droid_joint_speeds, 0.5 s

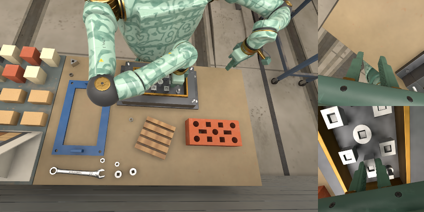R joints 98 20 -96 127 -127 104 6, 325 -51 67, 0 0 -100, -92 39 0, 19. L joints 68 61 -53 136 135 -134 -53, 355 242 109, 1 0 -100, 13 -99 0, 31. Torso joints 279. Base. Camera 581 -295 691, -26 21 -94, 37 92 10

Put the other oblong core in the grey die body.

[0.01, 0.00, 0.01, 0.00, 0.00, 0.00, 0.00, 0.70, 0.00, 0.00, 0.00, 0.00, 0.00, 0.00, 0.00, 0.72, 0.000, 0.000, 0.000, 0.000]
